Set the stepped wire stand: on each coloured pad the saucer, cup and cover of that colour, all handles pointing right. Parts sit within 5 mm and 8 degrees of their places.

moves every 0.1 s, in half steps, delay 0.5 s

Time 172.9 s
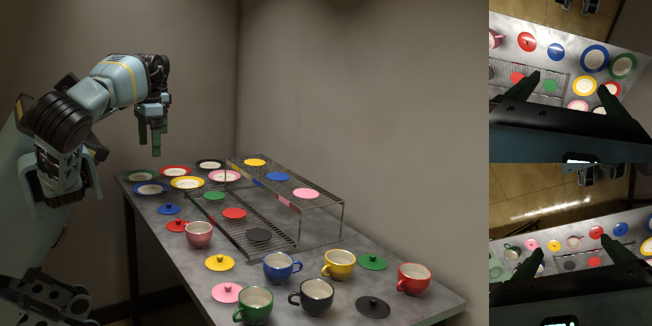C519 R438590521500600500452500588110e410555452 L428598608500600501452499588110e385578662

hold
R500496500 L500496500
R498484499e496484500 L498484499e496484498
R498468499e491466500 L498466499e495466497
R498456499501500498500e491456500 L498454499501500498500e494456495
R498448499e490452502 L498448499e493452492
R500448500e491452505 L500448500e493452492
R500456500e494456504 L500456500e495458493
R500464500e496460500 L500464500e495464496
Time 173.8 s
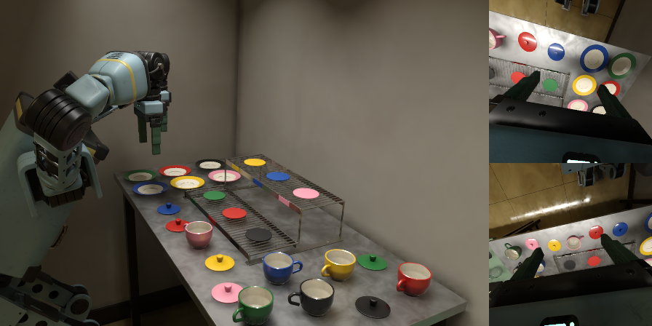C519 R438586521500600500452500588110e409552452 L428594608500600501452500588110e384574662

R500462500e494458499 L500462500e495462496
R500460500e493456501 L500460500e494458495
R500460500e493456501 L500460500e494460495
R500464500e496456500 L500464500e495464496
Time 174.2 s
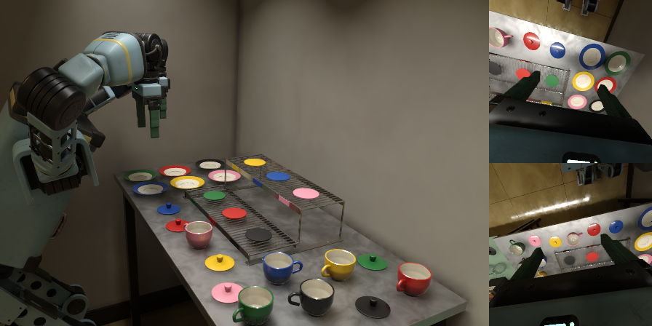C519 R438575521500600500452500588110e407541453 L427583608501600501452499588110e383564660

R502464501e496454500 L500464500e495462497
R502470501e496454498 L502470501e492464498
R502484501e501464498 L504486502e496476500
R504498502499500502500 L504502502499500502500
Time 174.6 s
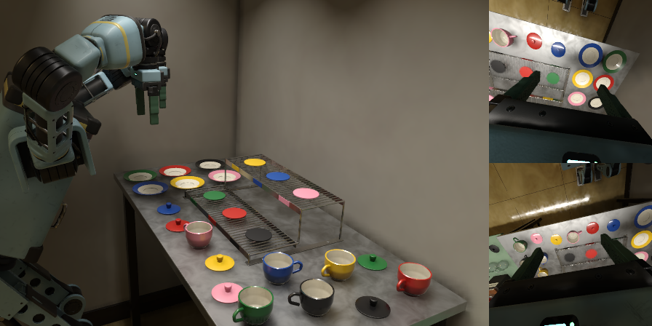C519 R438567521500600500452500588110e406532453 L427574608501600501452499588110e381555659

hold
hold
hold
hold
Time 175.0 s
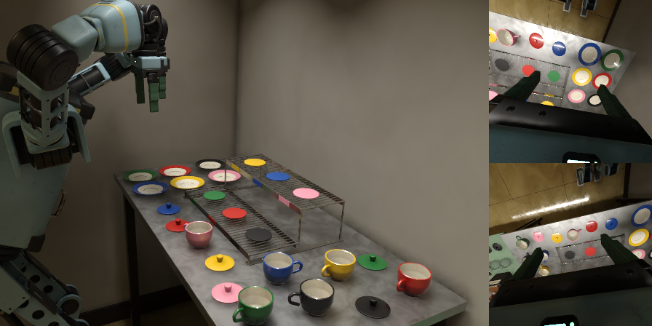C519 R438560521500600500452500588110e405523453 L428568608501600501452499588110e380548658

hold
R501500498
R503500493503500499500
R507500486503498499500e494508488
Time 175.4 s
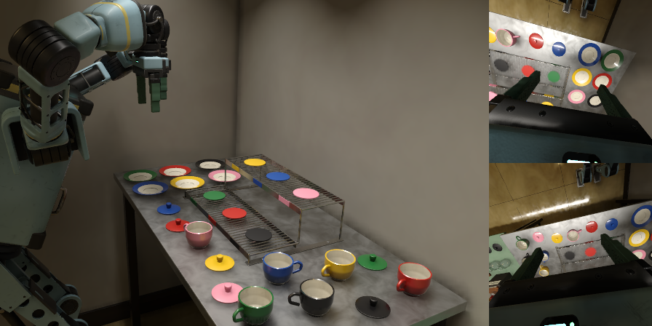C519 R438561521499600500453500588110e406522453 L428569608500600501452499588110e380549658

R510500480504498500500e492510485
R511500477507498499500e490514480
R516502472507496499500e490520475
R517504466508496497500e492526471
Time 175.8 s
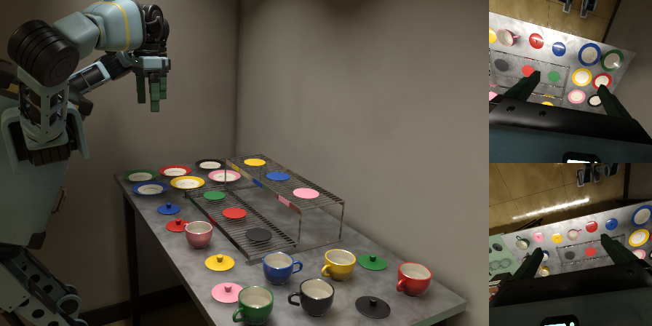C519 R439561521500600501452499588110e406523452 L428569608500600501452499588110e380549658

R519506460510494498500e490530466
R520510459512492499500e490534466
R521516457512492499500e492540465 L500500500
R522520455512490497500e493546463
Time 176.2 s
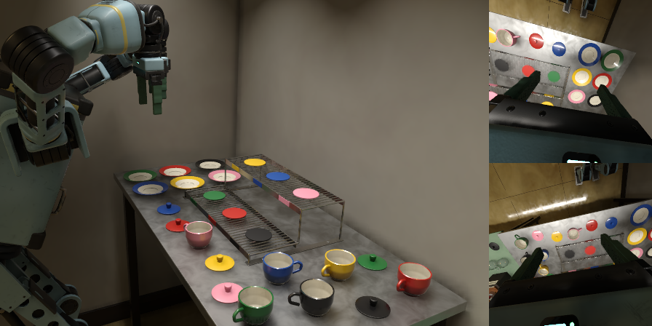C519 R441561516500600505450496587110e404526448 L428569608500600501452499588110e380549658

R524522456512488497500e495548464
R524530459512484497500e500552467
R523536462514482498500e502558468
R522540468514480498500e507560472
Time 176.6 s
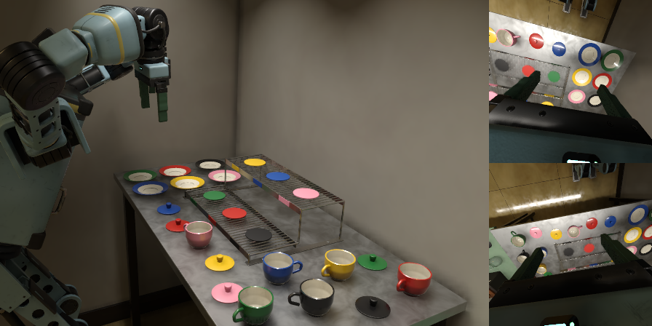C519 R446564507501599514446489583110e402534440 L428569608500600501452499588110e380549658

R526546475512476497500e513564477
R527548482512472497500e519564483
R524552492513470495500e524564487
R524554501512468494500e529562492
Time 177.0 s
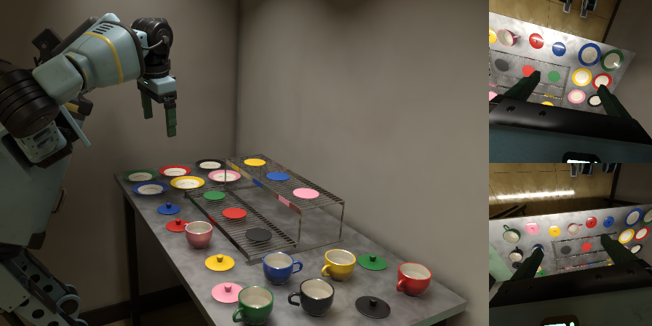C519 R451570498500597525436481575110e402546432 L428569608500600501452499588110e380549658

R523556511510464494500e536560500
R524554523510462494500e543556507
R523550531508460493500e546556511
R522548537507458490500e549548517
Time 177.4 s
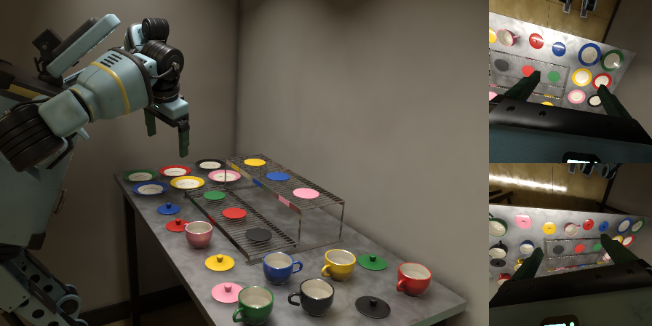C519 R457580494496594535422475558110e406561428 L428568608500600501452499588110e380549658

R520546545505454489500e550538524
R519540549502454487500e553530528
R517536553500454487500e552526530
R514532553500454487500e554520535
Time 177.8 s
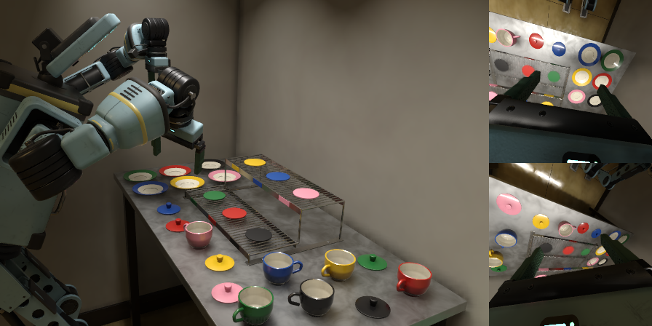C519 R462592498490591540408476531110e415574429 L428569608500600501452499588110e380549658

R513526555498454486500e549504537 Le498500499
R512520553494454484500e548496539
R511516552493452481500e548488543
R510514549493456483500e541482540
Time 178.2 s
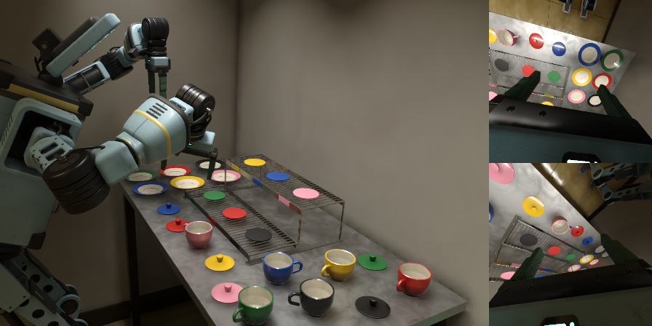C519 R466601509484591538401485496110e426581436 L428568608500600501452499588110e380548658

R509512542490460484500e535482537
R509506536490462484500e533480538
R509504531489464486500e526476533
R509502527489468486500e520470527
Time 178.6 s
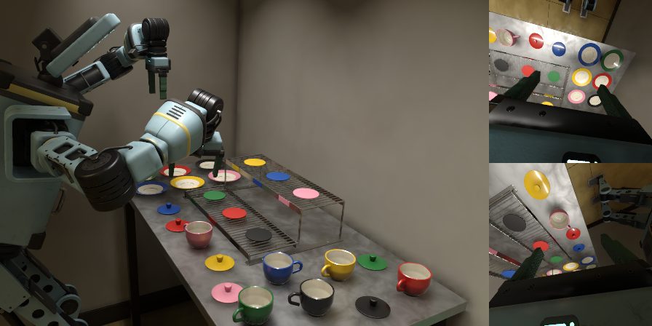C519 R468606520483594529408495462110e437581445 L428569608500600501452499588110e380548658

R509502522489470486500e519470529
R509500518488474488500e516474526
R509498513488478488500e515478525
R508496511489480490500e508476520 Le500498500
